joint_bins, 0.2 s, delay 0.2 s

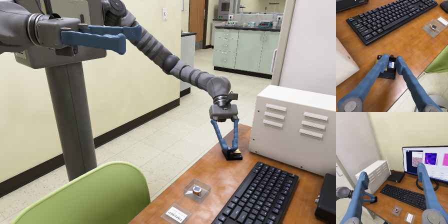R joints 45 55 -40 125 46 -39 -131, 615 -141 1176, 81 58 -7, 58 -81 -4, 124. L joints 33 35 -35 75 -122 54 -52, 689 224 779, 55 -52 -65, -69 -72 0, 17. Camera 998 -458 1232, -60 69 -40, 75 66 0

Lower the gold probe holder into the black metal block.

128 128 128 128 128 128 128 255 128 128 128 128 128 128 128 66
